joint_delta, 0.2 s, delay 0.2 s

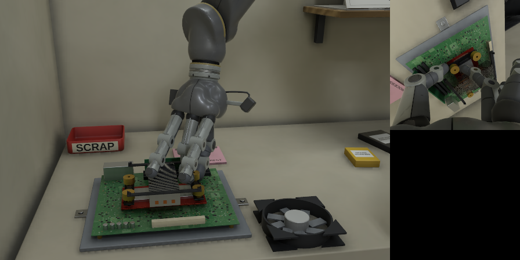R joints 9 38 15 105 -1 46 -118, 581 108 60, -5 28 -96, -17 94 29, 28, tips 0 -27 176, 30 125 157, 0 24 178, -30 123 159. Torso joints 764. Base. Camera 202 707 398, 50 -80 -34, -85 -53 0

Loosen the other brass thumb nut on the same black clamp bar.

R501485502500495516499500t500500500i500499501m500500500r500502498 B500500500
